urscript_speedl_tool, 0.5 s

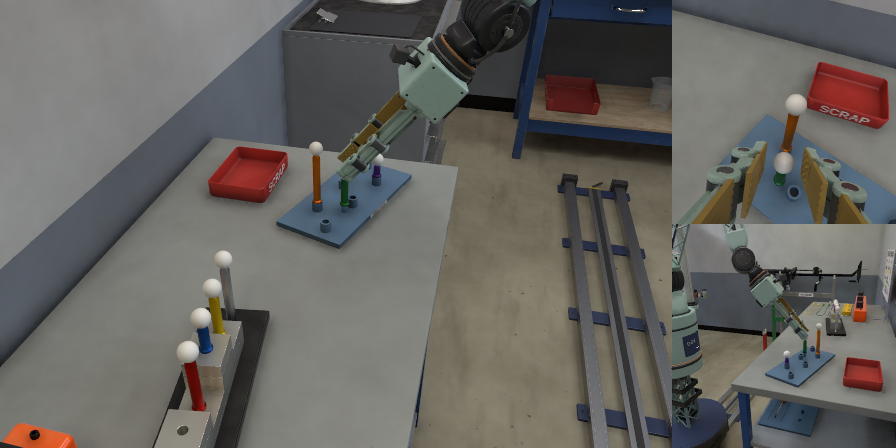R 28 526 951, -64 77 4, 6 0 100, 42. Camera 1531, 0 57 82, 100 0 0

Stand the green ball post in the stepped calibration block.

speedl(in_tool([-0.004, 0.001, 0.035, 0.00, 0.00, 0.00]), a=5)
rq_move(194)
